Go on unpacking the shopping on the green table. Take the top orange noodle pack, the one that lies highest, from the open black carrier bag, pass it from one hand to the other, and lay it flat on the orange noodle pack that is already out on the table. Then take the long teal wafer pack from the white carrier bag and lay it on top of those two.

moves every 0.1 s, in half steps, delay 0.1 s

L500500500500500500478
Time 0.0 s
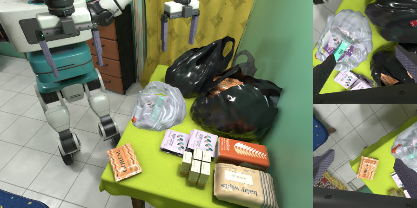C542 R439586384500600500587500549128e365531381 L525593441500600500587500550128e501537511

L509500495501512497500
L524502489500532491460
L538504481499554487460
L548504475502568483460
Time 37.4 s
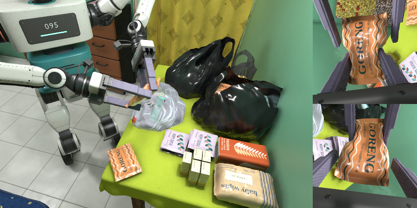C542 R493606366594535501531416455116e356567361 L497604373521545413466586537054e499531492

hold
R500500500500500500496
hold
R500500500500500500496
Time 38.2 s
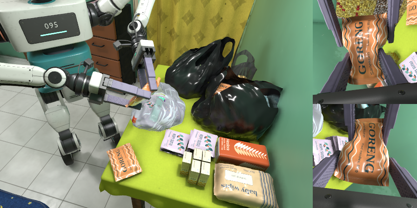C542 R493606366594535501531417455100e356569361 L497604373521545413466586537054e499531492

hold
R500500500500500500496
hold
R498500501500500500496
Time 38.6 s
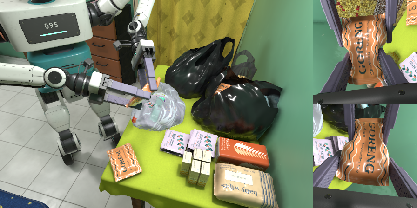C542 R493606366594535501531417455092e356569361 L497604373521545413466586537054e499531492

hold
R500500500500500500496
hold
R500498500500500500496
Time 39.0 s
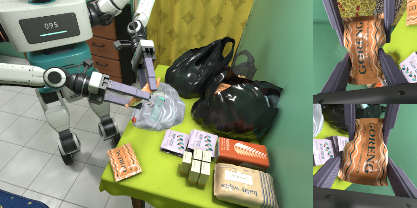C542 R492606366594535501531417455085e356569361 L497604373521545413466586537054e499531492

hold
R500500500500500500496
hold
R501500502500500500496
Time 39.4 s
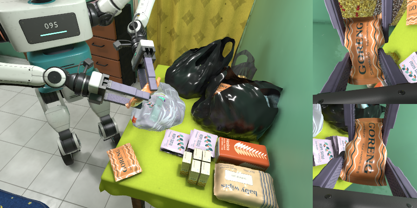C542 R492606366594535501531417455078e356569361 L497604373521545413466586537054e499531492

hold
R500500500500500500496
hold
R500500500500500500496
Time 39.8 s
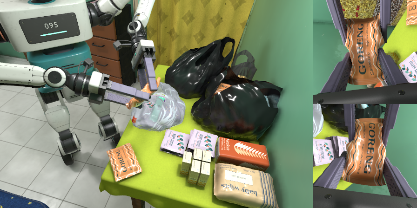C542 R493606366594535501531417455071e356569361 L497604373521545413466586537054e499531492

hold
R500500500500500500496
hold
R500500500500500500496
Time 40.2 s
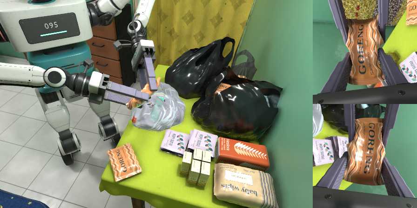C542 R492606366594535501531417455065e356569361 L497604373521545413466586537054e499531492

hold
R500500500500500500497
hold
hold
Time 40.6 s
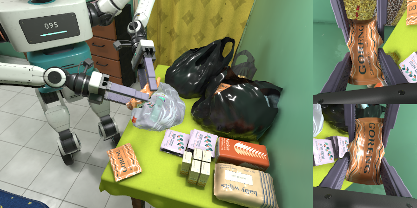C542 R492606366594535501531417455059e356569361 L497604373521545413466586537054e499531492

L498500501500500500540
L498500501500500500540
L500500500500500500540
L500500500500500500540
L500500500500500500540
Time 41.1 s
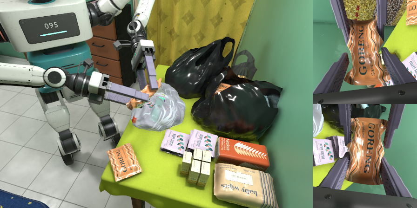C542 R492606366594535501531417455059e356569361 L497604373521545413466586537081e499531492

L500500500500500500524
hold
hold
hold
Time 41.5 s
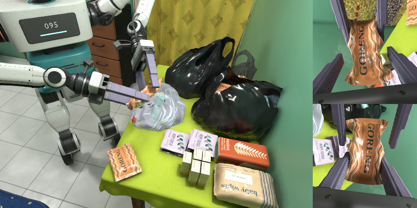C542 R492606366594535501531417455059e356569361 L497604373521545413466586537094e499531492

hold
hold
hold
L500498504
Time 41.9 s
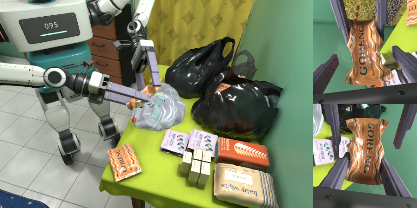C542 R492606366594535501531417455059e356569361 L497604373521545413466586537116e499531492

L506490522e503506533
L511482544e499502560
L515474567e487494583
R500500500503500501500 L520470576e476490596
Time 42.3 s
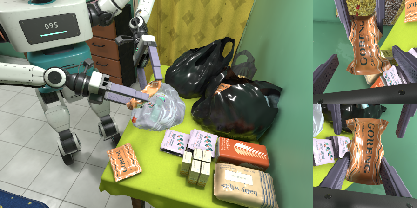C542 R493606366594535501531417455059e356569361 L499601380521545413466586537116e499531499

R496508498510508506500 L539478570500500500500e475496590
R492516493518516511500 L564488556e479502572
R487528489525522516500 L581496537e486504545
R486532487531526519500 L586502522e498510522
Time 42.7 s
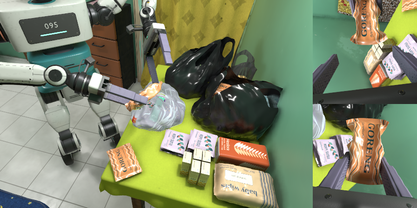C542 R491609365591541497532424444059e356569361 L509596394520545413466587537116e495531518

R484534488534530520500 L574506513e505512509
R482534489533534518500 L553506509e506510503
R482534489532536516500 L526502506
R484532488530536513500 L508500502
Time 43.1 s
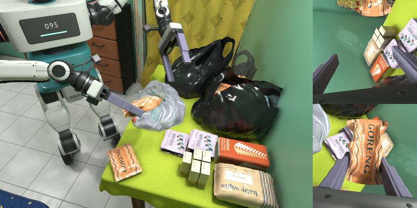C542 R487616363583555488525446420059e357571361 L523597397520545413466586537116e495534522

R481532488527538512500e515500506
R481532488527540512500
R481530488525542511500
R481530488523544508500
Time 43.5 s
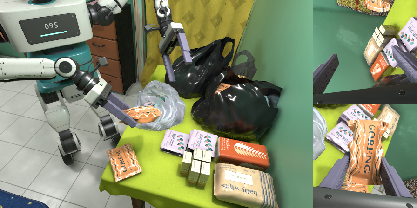C542 R483624360572566478502466406059e361572363 L524597397521545413466586537116e495534522

R483530487522544506500
R482530489522544506500
R481530488517546502500
R481528488513548499500
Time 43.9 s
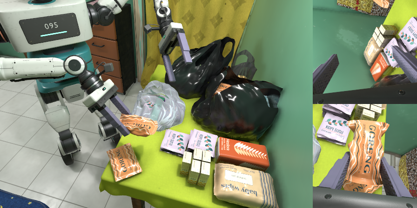C542 R479630357559574467471482406059e366574365 L524597397521545413466586537116e495534522

R481530488513548499500
R481528488512548498500
R481528488509550495500e528508517
R481528488506550494500
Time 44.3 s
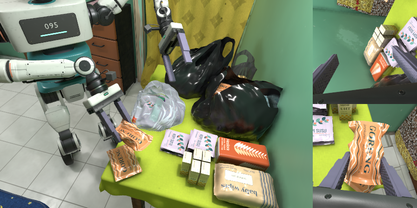C542 R475637354545577455438491422059e371577367 L524597397521545413466586537116e495534522

R481526488505548493500
R482524489504546491500
R486520492502538492500
R490516494502528495500
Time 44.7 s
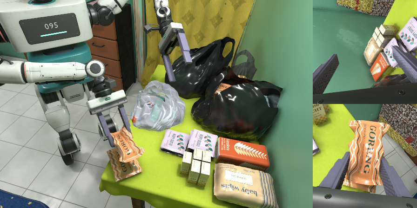C542 R471643352531577444414498449059e377580371 L524597397521545413466586537116e495534522

R494508497501514497500
hold
R500498500500500500500
hold
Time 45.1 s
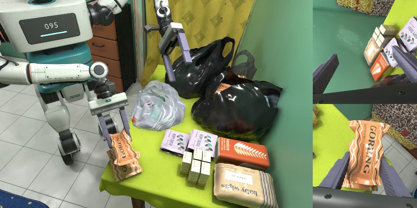C542 R470644351527576442410500457059e379582373 L524597397521545413466586537116e495534522

hold
R500500500
hold
hold
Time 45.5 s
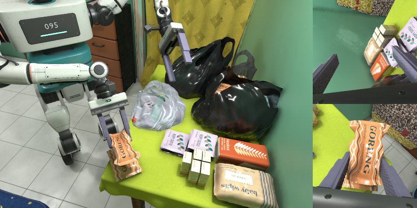C542 R470644351527577442410500457059e379582373 L524597397521545413466586537116e495534522

hold
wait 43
R500528500
R500556500
R500562500
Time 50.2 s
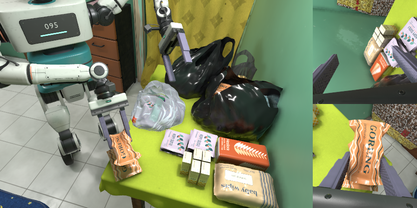C542 R470647351527577442410500457059e380584373 L524597397521545413466586537116e495534522

R500552500
R500540500
R500530500
R501518502
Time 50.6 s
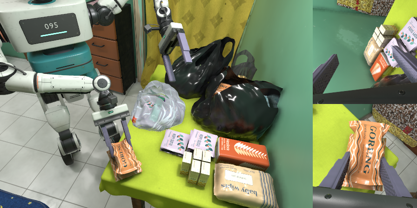C542 R470659351527577442410500457059e380590375 L524597397521545413466586537116e495534522

hold
hold
hold
hold
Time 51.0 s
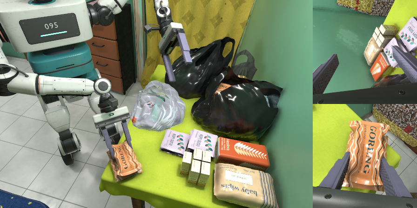C542 R470661351527577442410500457059e381591376 L524597397521545413466586537116e495534522

hold
hold
hold
R500498500500500500540
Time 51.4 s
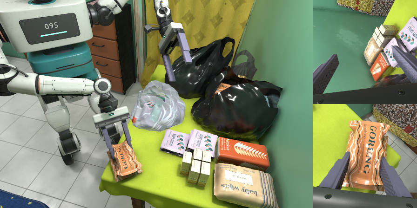C542 R470661351527577442410500457059e381591375 L524597397521545413466586537116e495534522

R500500500500500500540
R500500500500500500540
R498500501500500500540
R498500501500500500540
R500500500500500500531
hold
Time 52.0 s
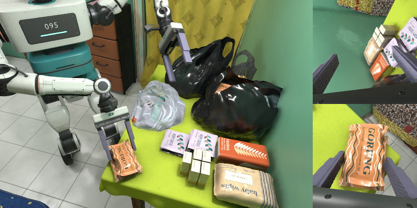C542 R470661351527577442410500457097e380591375 L524597397521545413466586537116e495534522

R500500500
hold
hold
hold
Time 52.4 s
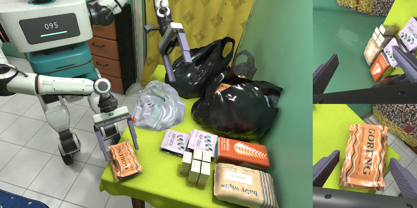C542 R470661351527577442410500457106e380591375 L524597397521545413466586537116e495534522

R497484506 L495502503499502510500
R493462516 L489504509499504526474
R488446523 L482506517500506541500
R481442522 L478508522503506551460
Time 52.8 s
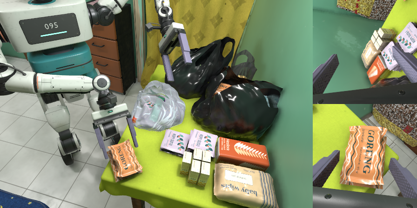C542 R469657353528577442410500457106e380589374 L522598398515546413458583537116e495534523

R466442512 L475510525511502556460
R445446501 L476512527517500555460
R428450486 L476512527524496551463
R416456477e424464458 L478512526530492550500e481458451
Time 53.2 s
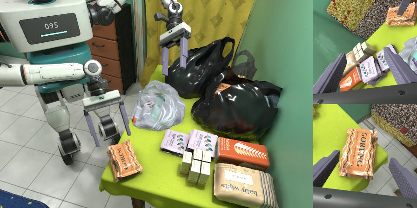C542 R461644356528576442410500457106e373582369 L517600404493554416430557543076e492528519

R408458472 L480512525536488544500e485470458
R406458473 L482514529540482539500e485474460
R408458472 L483514528542476534500e482474460
R410458471 L487512526542472529500e481476462
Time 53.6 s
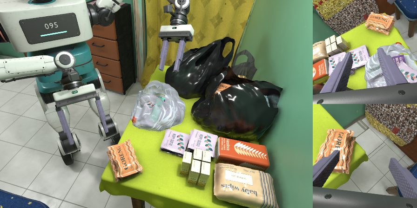C542 R442634351528576442410500457106e354575360 L513603410479570432412517545054e488520509

R423466477 L489510522536474523500e484482468
R442474482 L492508518528480517500e488488475
R466486489 L497506511517488509500e494494485
hold
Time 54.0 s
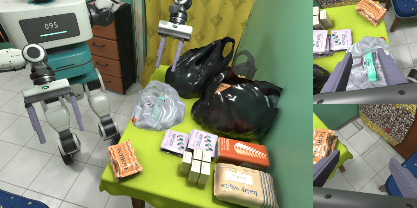C542 R425626346528576442410500457106e337571357 L510605415476582449405490529054e484516502

R500500500 L500500500
R500500500 L500500500500500500500
hold
L498500501
L498502505501500502500
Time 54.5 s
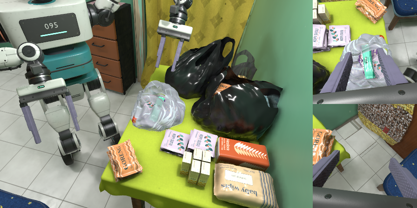C542 R424625345528577442410500457106e335571357 L510605415476583450404488526054e484516501

L496502514500500504500e512510521
L494504522501502506500e519520538
L492506530502502508500e523528545
L489510534502502508500e524536551
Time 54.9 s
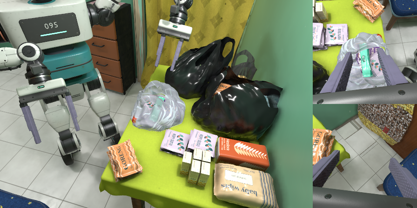C542 R424625345527577442410500457106e335570357 L509606418473583451405485527054e486518505

L487514537503504510500e529544555
L485520538503504510500e532556557
L486524536504504507500e533566559
L487526530503504505500e533576555
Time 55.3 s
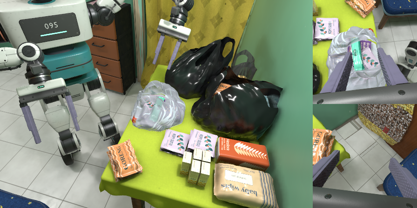C542 R424625345528577442410500457106e335570357 L507609426466582453407478528054e492528518

L489528525505506504500e533584546
L491532517e532592537
L494532506502502499500e530596529
L497530495502502495500e527596519
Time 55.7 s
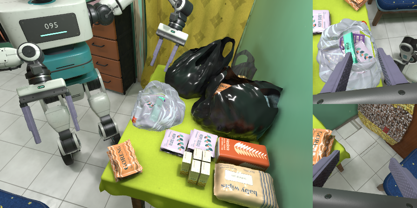C542 R424626345527577442410500457106e335571357 L504615432462582456408474531054e500547529

L499528487500500491500e524594505
L503522477498498492500e520588495
L505516472498496492500e518582487
L506512469497496490500e512574484
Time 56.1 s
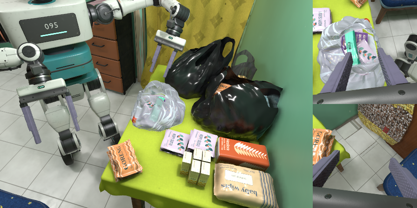C542 R424625345527577442410500457106e335571357 L504621429466583455407479531054e505568531

L506506469495496491500e512562481
L505502472496494493500
L505500476497494495500
L503500485498496497500
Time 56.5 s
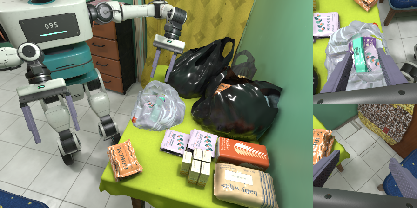C542 R424625345527577442410500457106e335570357 L505623422473583452405486528054e508582527

L500500491
L500500496499500498500
hold
hold
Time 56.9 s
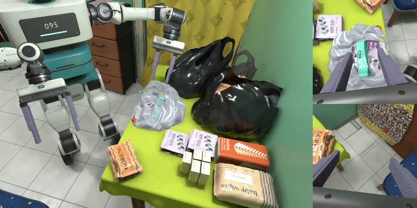C542 R424625345527577442410500457106e335570357 L505623420476583450404488526054e508585525

L497520499
L492544498
L489562493
L487570489498498501500
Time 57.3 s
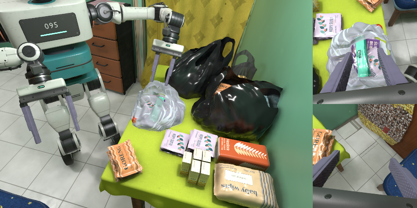C542 R424625345527577442410500457106e335570357 L505627419476583450404488526054e508584526

L486566483
L485556478
L489544476
L492536477
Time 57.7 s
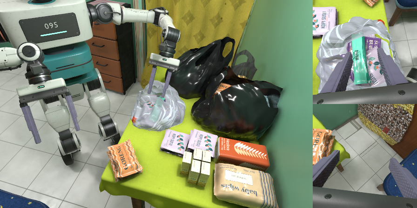C542 R424625345527577442410500457106e335570357 L502642416476583450404488526054e507591524

L500530479
L509526479
L512526480
L509526479
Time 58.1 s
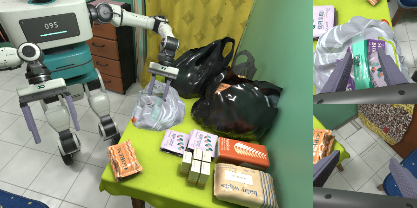C542 R424625345527577442410500457106e335570357 L502649411476583450404488526054e507600519

L504528479
L495532480
L492530482
L494524485
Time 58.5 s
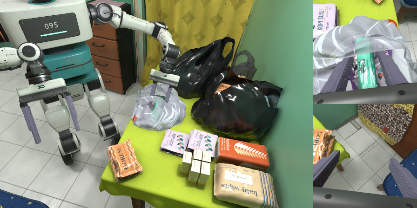C542 R424625345527577442410500457106e335570357 L502656406476583450404488526054e506606514

L495514491
hold
hold
hold
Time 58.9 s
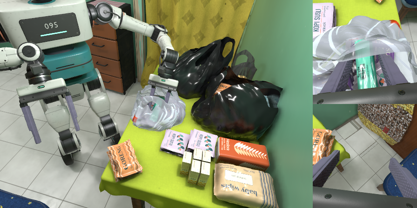C542 R424625345527577442410500457106e335570357 L501659404476583450404488526054e506608512

hold
hold
L500500500500500500495
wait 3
L500500500500500500495
hold
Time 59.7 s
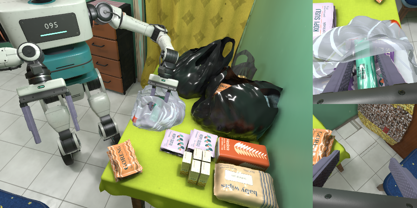C542 R424625345527577442410500457106e335570357 L501659404476583450404488526045e506608512

L500500500500500500495
hold
L500500500500500500495
hold
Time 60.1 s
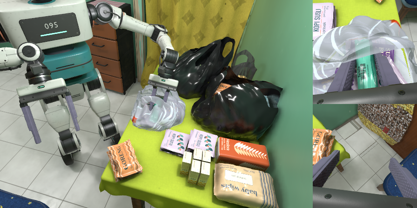C542 R424625345527577442410500457106e335570357 L501659404476583450404488526035e506608512

L500500500500500500495
hold
L500500500500500500495
hold
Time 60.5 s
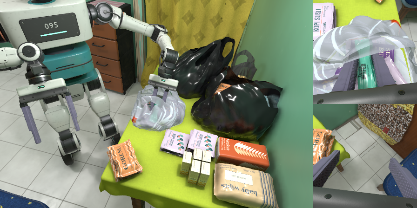C542 R424625345527577442410500457106e335570357 L501659404476583450404488526026e506608512

L500500500500500500495
hold
L500500500500500500495
hold
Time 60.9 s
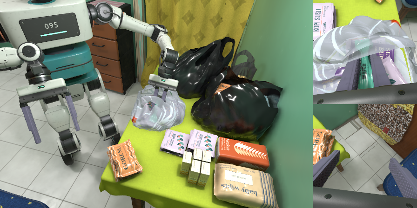C542 R424625345527577442410500457106e335570357 L501659404476583450404488526017e506608512

L500500500500500500495
hold
L500500500500500500496
hold
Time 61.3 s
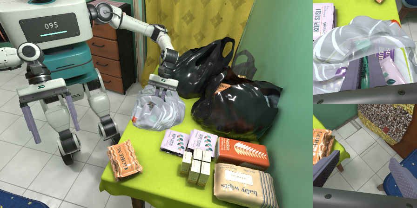C542 R424625345527577442410500457106e335570357 L501659404476583450404488526009e506608512

L500500500500500500497
hold
L500500500500500500497
hold
